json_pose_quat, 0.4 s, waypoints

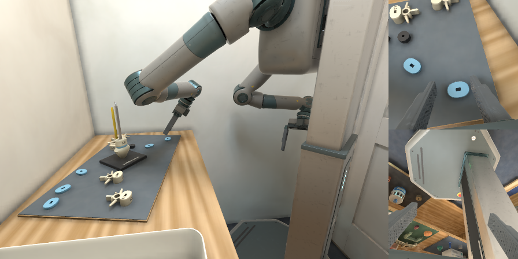R 45 -221 766, -10 52 -85, -99 0 12, 128. L 568 200 867, 43 34 -84, 62 -78 0, 61. Base. Camera -235 793 1192, 68 -67 -31, -71 -71 -2
{"right": {"position": [0.045, -0.221, 0.766], "rotation": [0.150, -0.668, 0.692, 0.229], "gripper": 0.128}, "left": {"position": [0.568, 0.200, 0.867], "rotation": [0.096, -0.905, -0.315, -0.269], "gripper": 0.061}, "base": [0.000, 0.000, 0.000]}

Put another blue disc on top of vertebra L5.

{"left": {"position": [0.578, 0.200, 0.827], "rotation": [0.097, -0.904, -0.321, -0.266]}, "base": [0.000, 0.000, -0.001]}
